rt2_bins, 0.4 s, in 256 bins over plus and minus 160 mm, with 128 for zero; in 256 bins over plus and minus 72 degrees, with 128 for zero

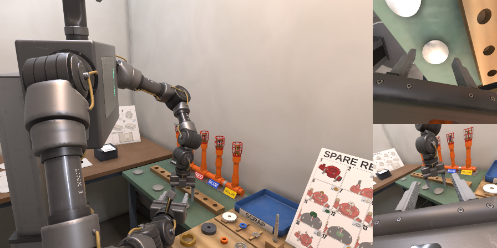R 333 -3 185, 31 95 0, 95 -31 0, 66. L 386 237 33, 0 0 -100, 99 -16 0, 74. Base. Camera 268 -837 668, 12 96 -25, 99 -12 1

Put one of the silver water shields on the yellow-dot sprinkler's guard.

0 128 128 128 128 128 128 101 129 127 109 127 128 128 84 128 128 128
